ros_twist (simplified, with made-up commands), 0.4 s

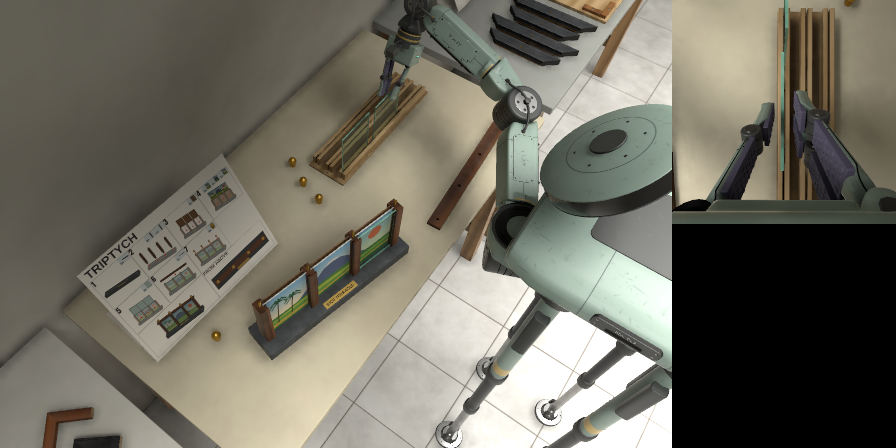R 731 -253 177, 0 45 -89, 100 -1 0, 20. Base. Camera 154 764 1360, 32 -42 -85, -80 -60 0

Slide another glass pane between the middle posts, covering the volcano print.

twist: {linear: {x: 0.000, y: -0.001, z: -0.003}, angular: {x: 0.00, y: 0.00, z: 0.00}}
gripper: {position: 0.000}
cmd_vel: {linear: {x: 0.000, y: 0.000}, angular: {z: 0.000}}
